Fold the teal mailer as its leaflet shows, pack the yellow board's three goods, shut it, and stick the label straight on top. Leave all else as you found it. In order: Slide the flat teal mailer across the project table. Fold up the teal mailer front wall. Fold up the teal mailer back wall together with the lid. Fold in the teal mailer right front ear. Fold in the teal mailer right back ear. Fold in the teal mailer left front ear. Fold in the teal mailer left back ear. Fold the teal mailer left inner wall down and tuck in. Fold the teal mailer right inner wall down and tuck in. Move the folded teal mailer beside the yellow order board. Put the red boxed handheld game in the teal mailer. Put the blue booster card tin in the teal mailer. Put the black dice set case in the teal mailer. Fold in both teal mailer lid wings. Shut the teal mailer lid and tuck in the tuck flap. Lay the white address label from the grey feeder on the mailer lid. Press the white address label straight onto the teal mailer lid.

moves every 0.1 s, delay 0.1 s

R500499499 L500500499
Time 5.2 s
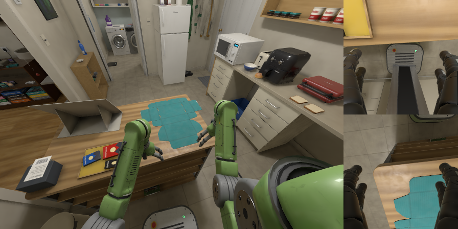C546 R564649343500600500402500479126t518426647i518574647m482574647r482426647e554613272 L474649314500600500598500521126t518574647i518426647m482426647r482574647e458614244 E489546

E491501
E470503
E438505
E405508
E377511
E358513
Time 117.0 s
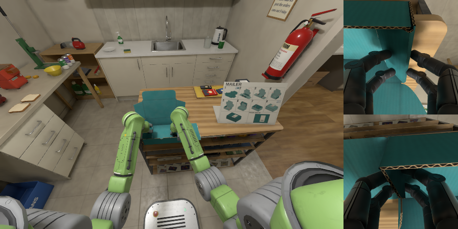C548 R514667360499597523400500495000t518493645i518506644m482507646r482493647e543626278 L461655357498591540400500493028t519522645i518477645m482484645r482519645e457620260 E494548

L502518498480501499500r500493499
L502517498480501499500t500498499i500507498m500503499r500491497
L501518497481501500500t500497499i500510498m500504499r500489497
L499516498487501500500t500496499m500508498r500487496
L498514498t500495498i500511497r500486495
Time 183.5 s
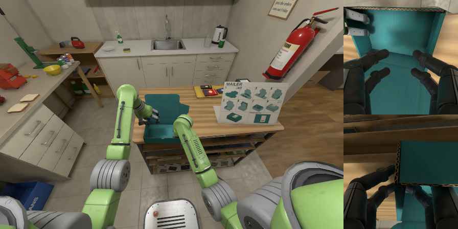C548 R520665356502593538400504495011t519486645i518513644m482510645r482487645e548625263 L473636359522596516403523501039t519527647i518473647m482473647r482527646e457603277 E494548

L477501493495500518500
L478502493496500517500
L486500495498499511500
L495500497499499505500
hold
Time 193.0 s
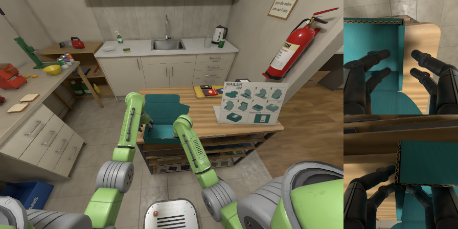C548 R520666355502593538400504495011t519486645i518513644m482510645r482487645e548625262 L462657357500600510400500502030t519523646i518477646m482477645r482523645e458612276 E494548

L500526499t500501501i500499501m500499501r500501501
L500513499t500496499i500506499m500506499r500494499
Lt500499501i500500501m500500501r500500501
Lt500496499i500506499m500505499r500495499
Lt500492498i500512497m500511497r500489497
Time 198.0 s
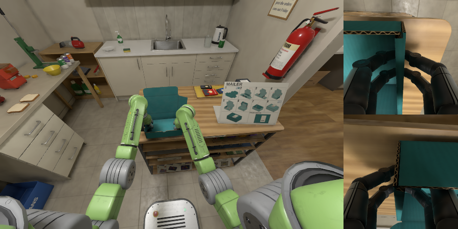C548 R520660367497592538401504483004t519490644i518510643m482508644r482488645e546622273 L463658362498599511401500490004t519508645i518489645m482490646r482509645e458611280 E494548

B501510491
L499499499 B501515486
L498499499500499499500 B501521482
R498499499 B502526477
B503531473
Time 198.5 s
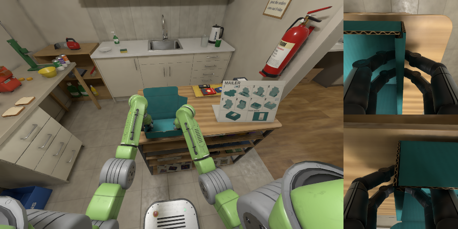C549 R520660367497593538401504483004t519490644i518510643m482508644r482488645e544622272 L462658362499599510401500489004t519508645i518489645m482489646r482509645e457611280 E494548

B503536468
B503541464
B504544460
B505548457
B506553453
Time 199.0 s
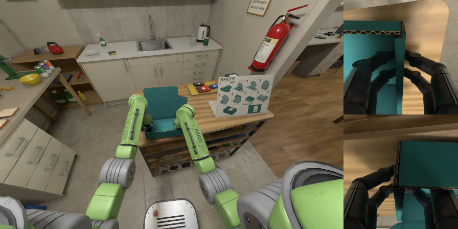C548 R520660367497592538401504483004t519490644i518510643m482508644r482488645e543622272 L462658362499599510401500489004t519508645i518489645m482489646r482509645e456611281 E494548

B506557450
B506559447
B506562444
B507565442
B508567441
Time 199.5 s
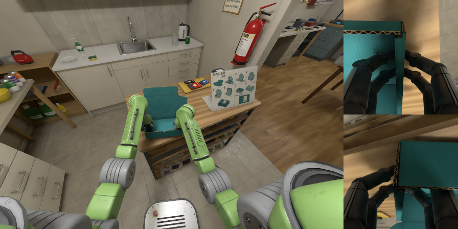C548 R520660368497593538401504483004t519490644i518510643m482508644r482488645e543622272 L462658362499599510401500489004t519508645i518489645m482489646r482509645e456611281 E494548

B508569439
B508570438
B508571436
B508572436
B508572436
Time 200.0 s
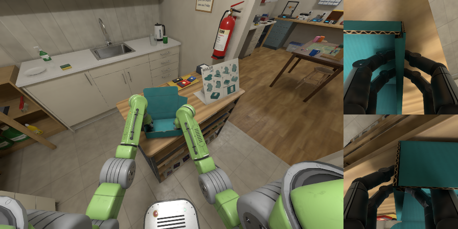C548 R520660368497593538401504483004t519490644i518510643m482508644r482488645e543622272 L463658362499599510401500489004t519508645i518489645m482489646r482509645e456611281 E494548

B508571436
B508570437
B508569438
B508569439
B508567441
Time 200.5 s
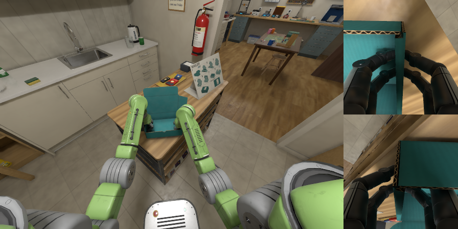C548 R520660368497592538401504483004t519490644i518510643m482508644r482488645e543622273 L463658362499599510401500489004t519508645i518489645m482489646r482509645e456611281 E494548

B507565443
Lm500527485r500479490 B507562445
B506559447
B506555451
B505551454
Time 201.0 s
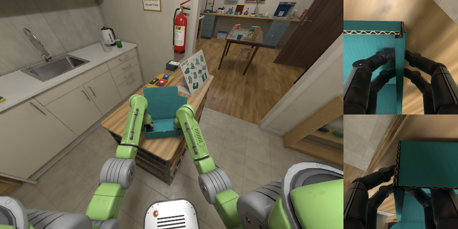C548 R520660368497593538401504483004t519490644i518510643m482508644r482488645e544622273 L463658362499599510401500489004t519508645i518489645m482490646r482509645e457611281 E494548

B505548457
B504544461
B503539465
B503534469
B503530473
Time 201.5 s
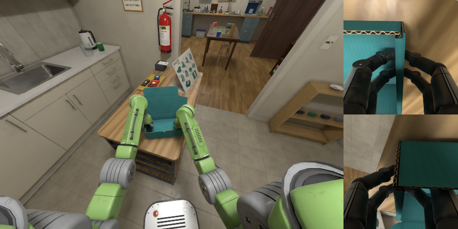C548 R521660367497593538401504483004t519490644i518510643m482508644r482488645e545622273 L463658362499599510401500489004t519508645i518489645m482490646r482509645e458611280 E494548

B502525478
B501519483
B501514487
B501509492
hold
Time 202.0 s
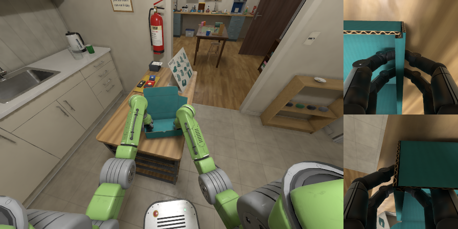C548 R520660367497593538401504483004t519490644i518510643m482508644r482488645e546622273 L463658362499599510401500489004t519508645i518489645m482490646r482509645e459611280 E494548

Rt500509496m500480489r500523488 B500504498
B500508496
B501515493
B501521491
B502527488
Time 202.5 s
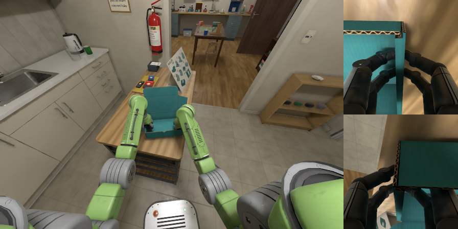C548 R519660367497593538401503483004t519490644i518510643m482508644r482488645e543622273 L462658362498599511401500489004t519508645i518489645m482490646r482509645e456611280 E494548

B502533486
B503539483
B503543481
B504548478
B504553476
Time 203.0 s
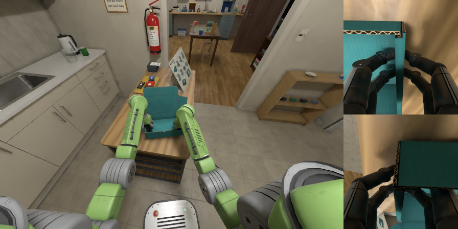C548 R520660367497593538401504483004t519490644i518510643m482508644r482488645e543622273 L462658362499599510401500489004t519508645i518489645m482490646r482509645e456611280 E494548

B505557474
B505560473
B505563472
B505566471
B506568470
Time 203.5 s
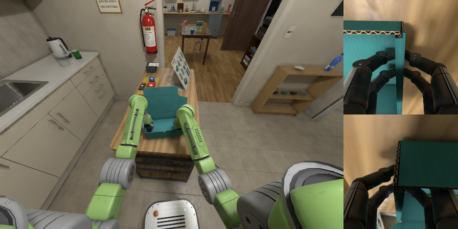C548 R520660367497593538401504483004t519490644i518510643m482508644r482488645e542622272 L463658362499599510401500489004t519508645i518489645m482490646r482509645e455611280 E494548

B506570469
B506570468
B506570468
B506570468
B506570468
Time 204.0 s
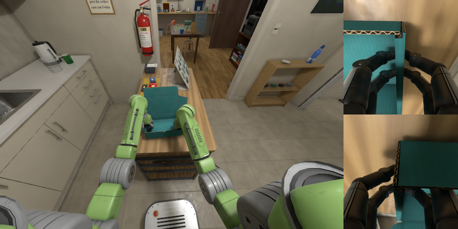C548 R520660367497593538401504483004t519490644i518510643m482508644r482488645e543622273 L463658362499599511401500489004t519508645i518489645m482490646r482509645e455611281 E494548

B506568469
B506566471
B505565472
B505561473
B505557474
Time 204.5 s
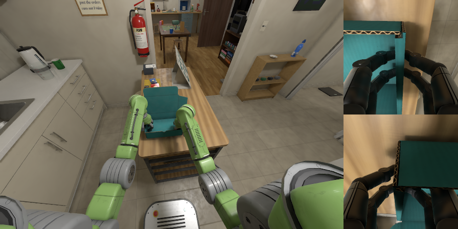C548 R520660367497593538401504483004t519490644i518510643m482508644r482488645e543622273 L463658362499599510401500489004t519508645i518489645m482490646r482509645e456611280 E494548

B504554476
B503550477
B503545480
B503539482
B503534485
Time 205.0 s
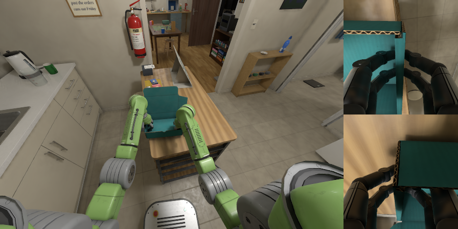C548 R520660367497593538401504483004t519490644i518510643m482508644r482488645e545622273 L463658362499599511401500489004t519508645i518489645m482490646r482509645e458611280 E494548

B502529487
B501523490
B501516492
R502499498500499500500 B501510495
hold
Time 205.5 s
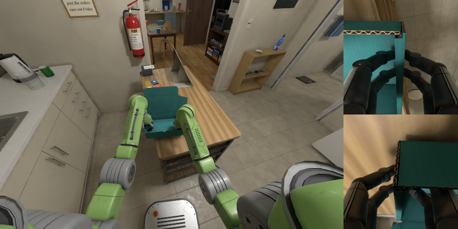C548 R521660367498593538402504483004t519490644i518510643m482508644r482488645e546622273 L463658362499599511401500489004t519508645i518489645m482490646r482509645e459611280 E494548

B500505495
B501511488
B502519477
B502527468
B503535460
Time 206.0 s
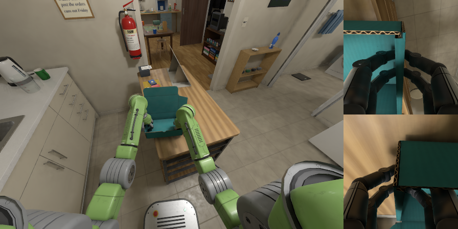C548 R519660367497593538402504483004t519490644i518510643m482508644r482488645e543622272 L462658362498599510401500489004t519508645i518489645m482489646r482509645e456611280 E494548

B504542452
R498499499 B505547444
B506553437
Lt499486493m500528484 B507558432
B507561428
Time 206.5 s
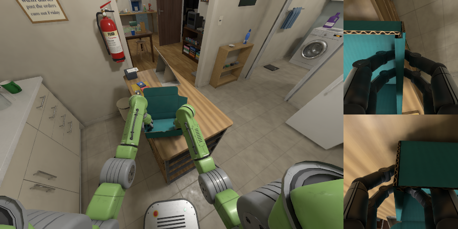C548 R520660368497593538402504483004t519490644i518510643m482508644r482488645e543622272 L462658362499599511401500489004t519508645i518489645m482490646r482509645e456611281 E494548

B508565423
B508567421
B509568420
B509567420
B509566421
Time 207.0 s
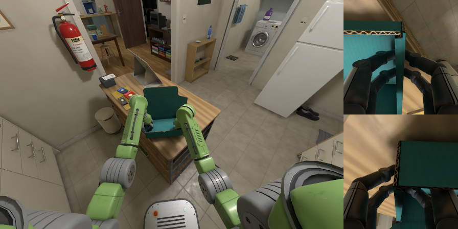C548 R520660368497593538402504483004t519490644i518510643m482508644r482488645e543622273 L463658363499599511401500489004t518509646i518489645m482490646r482509645e457611282 E494548

B508564424
B507562427
B507559432
B506553438
B505548443
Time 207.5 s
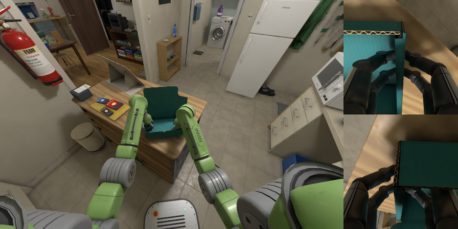C548 R520660368497593538402504483004t519490644i518510643m482508644r482488645e544622273 L463658362499599511401500489004t518509646i518489645m482490646r482509645e457611281 E494548

B504542450
B503535459
B502527468
B502520476
B501512485
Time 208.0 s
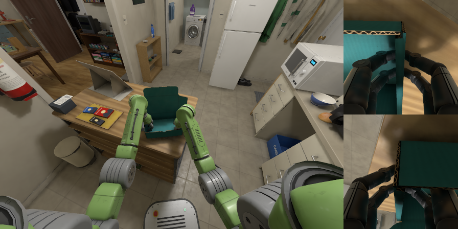C548 R521660367497593538402504483004t519490644i518510643m482508644r482488645e546622273 L463658362499599510401500489004t518509646i518489645m482490646r482509645e459611280 E494548

B500506494
B500507496
B500514492
R499499499500500500500 B500524485
B500535480
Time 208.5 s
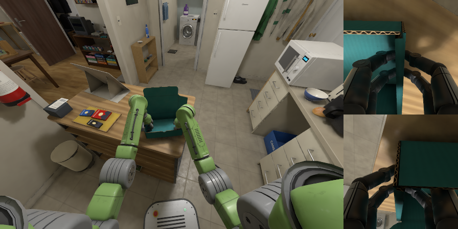C549 R519660367497593538402503483004t519490644i518510643m482508644r482488645e542622272 L462658362498599510401499489004t518509646i518489645m482490646r482509645e455611280 E494548

B500544475
B500550471
B501556467
R501499499 B501560464
B501563462
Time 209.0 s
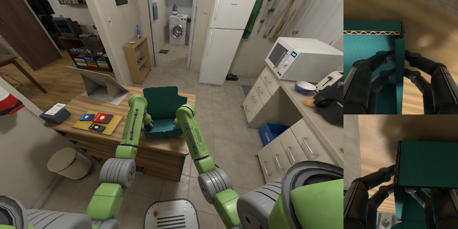C548 R520660368497593538402504483004t519490644i518510643m482508644r482488645e543622273 L462658362499599511401500489004t518509645i518489645m482490646r482509645e456611281 E494548

B502565461
B502566461
B502564462
B501560464
B501556467
